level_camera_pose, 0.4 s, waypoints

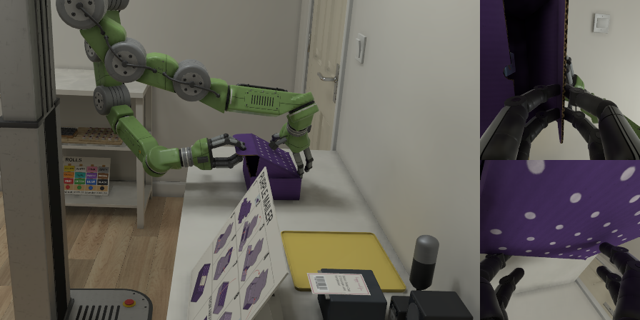R 186 588 1651, -1 79 61, -58 -50 64, 115, tips 16 -70 144, 18 61 147, -18 61 147, -18 -61 147. L 33 557 1614, 98 -18 10, -17 -98 -2, 0, tips 18 7 146, 18 -5 144, -18 -5 144, -18 7 146. Base. Camera 689, 2 34 94, 100 -5 0
R547647663499579561442450564115t500500500i500500500m500500500r500500500 L508639654598482510483402498000t500500500i500500500m500500500r500500500 B500500500

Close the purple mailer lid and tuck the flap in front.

R545648663499580560444449566099t504521504 L510640654598482511483402498000t500469479i500540468m500540468r500457465
